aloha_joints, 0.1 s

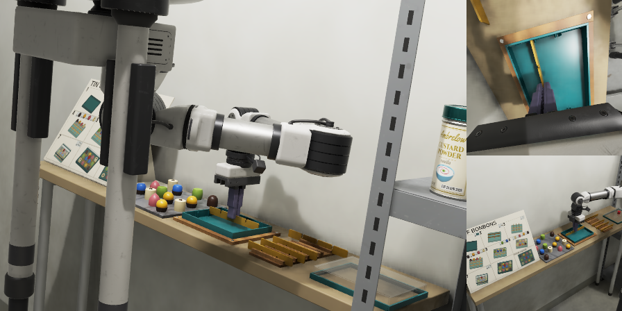R joints 54 87 -92 128 -94 91 -15, 613 66 34, 0 -2 -100, -100 1 0, 2. Torso joints 639. Camera -502 -987 440, 71 69 -17, 71 -70 12
[0.934, 1.526, -1.611, 2.232, -1.635, 1.581, -0.266, 0.02, 0.639]

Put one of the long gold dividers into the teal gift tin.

[0.944, 1.515, -1.624, 2.232, -1.646, 1.567, -0.275, 0.00, 0.639]
